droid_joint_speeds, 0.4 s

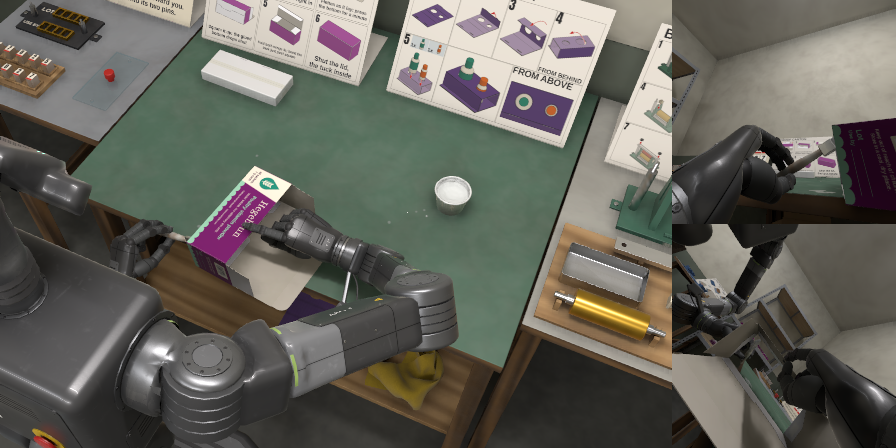R joints 73 36 -122 71 30 65 19, 445 -64 850, 18 82 -54, -25 57 78, 0, tips 32 78 95, 28 110 121, 5 40 64, -10 38 59, -22 37 54. L joints 22 38 -93 97 -91 -94 152, 368 130 832, 93 -31 -18, -30 -42 -86, 8, tips 15 -35 124, 24 -58 125, 7 -58 125, -10 -42 56, -22 -42 51. Torso joints 310. Base. Camera -232 -493 1976, 54 24 -81, 42 -91 1

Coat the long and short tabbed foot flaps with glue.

[0.00, 0.00, 0.00, 0.00, 0.00, 0.00, 0.00, 1.00, 0.000, 0.000, 0.000, 0.002, 0.000, -0.002, 0.000, 0.000, 0.000, 0.000, 0.000, 0.000, 0.000, 0.000, 0.000, 0.01, 0.04, 0.01, 0.09, 0.00, 0.02, -0.05, 1.00, 0.000, 0.000, 0.000, 0.000, 0.000, 0.000, 0.000, 0.000, 0.000, 0.000, 0.000, 0.000, 0.000, 0.000, 0.000, 0.000, 0.000, 0.000, 0.000]
